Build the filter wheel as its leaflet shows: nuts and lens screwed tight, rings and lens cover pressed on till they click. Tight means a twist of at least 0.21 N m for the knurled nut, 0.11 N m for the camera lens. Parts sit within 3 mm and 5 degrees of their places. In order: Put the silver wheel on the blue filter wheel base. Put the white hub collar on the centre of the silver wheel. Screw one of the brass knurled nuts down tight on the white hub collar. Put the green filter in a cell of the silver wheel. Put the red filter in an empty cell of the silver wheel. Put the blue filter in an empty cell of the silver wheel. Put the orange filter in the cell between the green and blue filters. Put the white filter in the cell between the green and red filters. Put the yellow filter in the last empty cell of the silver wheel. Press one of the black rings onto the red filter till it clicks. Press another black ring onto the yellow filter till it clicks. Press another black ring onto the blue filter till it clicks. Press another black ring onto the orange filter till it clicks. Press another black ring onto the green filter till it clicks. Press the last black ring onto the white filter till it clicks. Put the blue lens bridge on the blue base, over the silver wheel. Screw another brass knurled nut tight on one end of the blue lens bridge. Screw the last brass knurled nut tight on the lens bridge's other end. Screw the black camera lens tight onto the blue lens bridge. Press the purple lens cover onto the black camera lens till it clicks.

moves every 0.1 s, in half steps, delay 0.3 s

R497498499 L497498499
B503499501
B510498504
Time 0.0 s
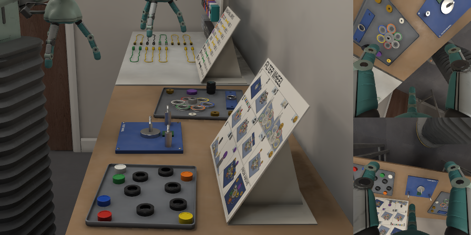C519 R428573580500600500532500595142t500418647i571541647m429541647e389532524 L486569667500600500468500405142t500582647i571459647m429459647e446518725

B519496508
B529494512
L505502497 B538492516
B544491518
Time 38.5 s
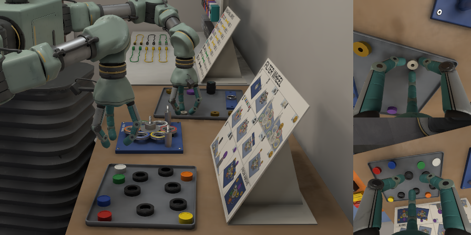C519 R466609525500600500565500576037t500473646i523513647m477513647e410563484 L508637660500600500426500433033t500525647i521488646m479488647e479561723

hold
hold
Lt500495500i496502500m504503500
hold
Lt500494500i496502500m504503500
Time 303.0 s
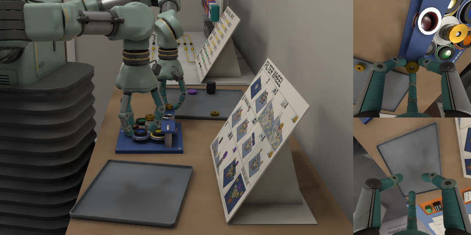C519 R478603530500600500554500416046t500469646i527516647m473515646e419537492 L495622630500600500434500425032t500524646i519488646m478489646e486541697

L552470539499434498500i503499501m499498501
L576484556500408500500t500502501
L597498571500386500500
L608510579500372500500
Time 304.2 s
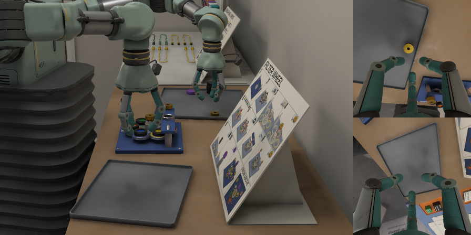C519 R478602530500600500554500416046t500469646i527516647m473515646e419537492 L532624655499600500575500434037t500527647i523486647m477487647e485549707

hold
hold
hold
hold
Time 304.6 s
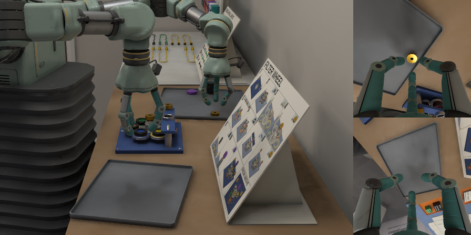C519 R478602530500600500554500416046t500469646i527516647m473515646e419537492 L534626656500600500582500443037t500527647i523486647m477487647e486552706

L496498500
hold
hold
L497496499
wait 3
L497514504
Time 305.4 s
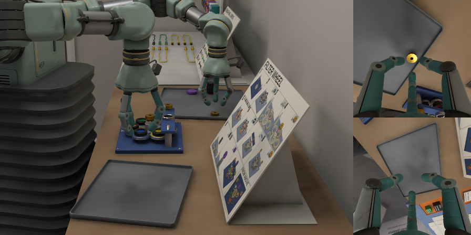C519 R478602530500600500554500416046t500469646i527516647m473515646e419537492 L534626656500600500582500442037t500527647i523486647m477487647e486552706

L495528504
L495538504
L497534504
L498526501
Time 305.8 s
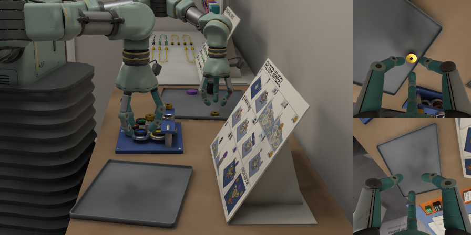C519 R478602530500600500554500416046t500469646i527516647m473515646e419537492 L534628656500600500582500442037t500527647i523486647m477487647e486553706

L496520502
L496516502
L496514502
L498514501
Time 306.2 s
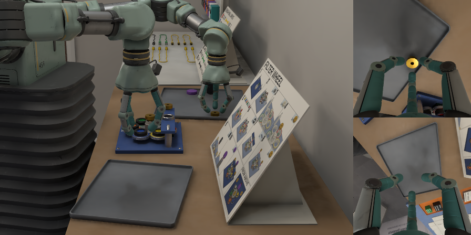C519 R478602530500600500554500416046t500469646i527516647m473515646e419537492 L533634656500600500582500442037t500527647i523486647m477487647e486556706

L498512501
hold
hold
hold
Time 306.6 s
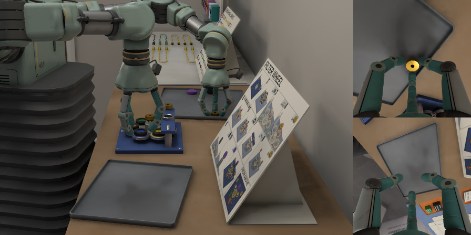C519 R478602530500600500554500416046t500469646i527516647m473515646e419537492 L533636656500600500582500442037t500527647i523486647m477487647e487558706

hold
Lt500494500i496503500m505503500
hold
Lt500494500i496503500m505503500
Lt500494500i495503500m505503500
Lt500499500i495503500m501500500
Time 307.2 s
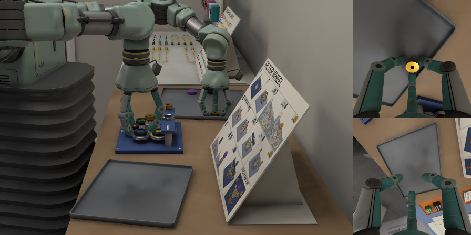C519 R478602530500600500554500416046t500469646i527516647m473515646e419537492 L533637656500600500582500442030t500523647i521488647m480489647e487558706

Lt500498499i498501499m503501499
Lt500493497i493504496m508505496
Lt500489495i489506493m513508493
Lm512507494
Lt500491496i490506495
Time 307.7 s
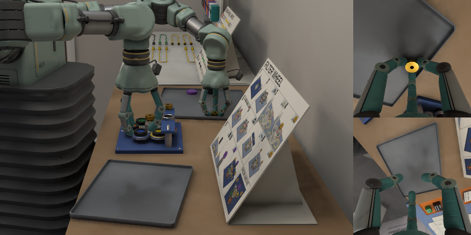C519 R478602530500600500554500416046t500469646i527516647m473515646e419537492 L533637656500600500582500442026t500521647i518490647m482489647e487558706

L498492501
L498482501
L496472493500494500500
L494468478500484500500
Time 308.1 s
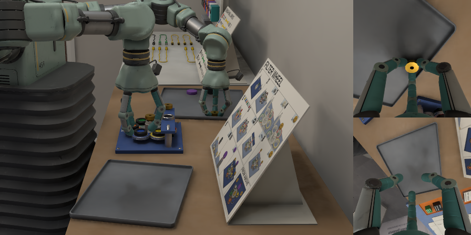C519 R478602530500600500554500416046t500469646i527516647m473515646e419537492 L533637656500600500582500442024t500519647i517490646m482490647e487558706

L489472459500468500500
L486480435500450500500
L482488418500434500500t500490496i489507495m513508494
L477494402500424500500t500489495i487508494m515509493
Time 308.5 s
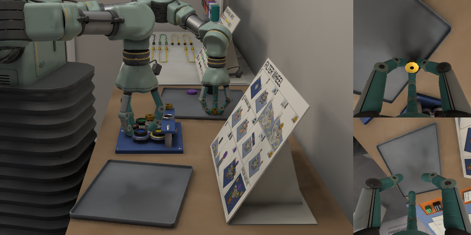C519 R478602530500600500554500416046t500469646i527516647m473515646e419537492 L533633653500600500586500449024t500519647i517490646m482490647e487556704

L473496395500418500500t500488495i486509493m516510492
L468496393500414500500
L466488394500414500500
L462476399500414500500
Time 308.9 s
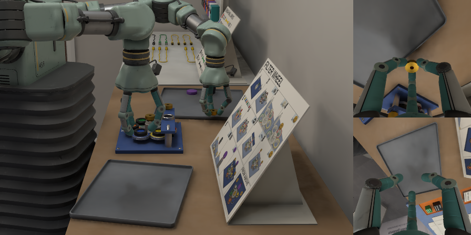C519 R478602530500600500554500416046t500469646i527516647m473515646e419537492 L530632640500600500598500480024t500519647i518490646m483490647e490556695

L459466402500416500500
L453460405500416500500
L448456407500418500500
L443456410500418500500
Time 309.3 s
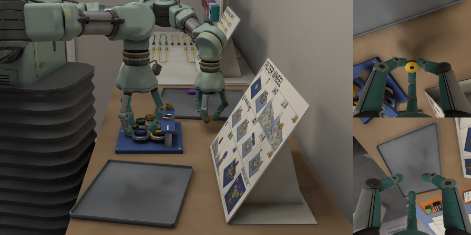C519 R478603530500600500554500416046t500469646i527516647m473515646e419537492 L524629621500600500594500535024t500519647i518490646m483490647e491556682

L437458413498418501500
L432460415498416501500
L430464421500418500500
L430466425500420500500
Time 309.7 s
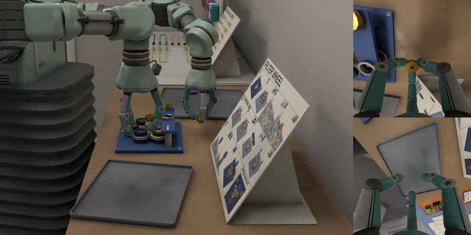C519 R478602530500600500554500416046t500469646i527516647m473515646e419537492 L515622605500600501568500573024t500519647i518490646m483490647e491554671

L433472435500426500500
L438480446498436501500
L448490458500448500500
L461496470500460500500
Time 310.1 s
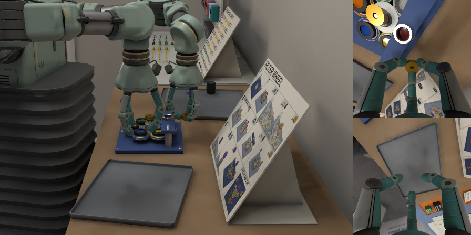C519 R478602530500600500554500416046t500469646i527516647m473515646e419537492 L503617592500600500528500596024t500519647i518490646m483490647e490553662

L473498482500474500500
L484498490
hold
L496498502500498500500
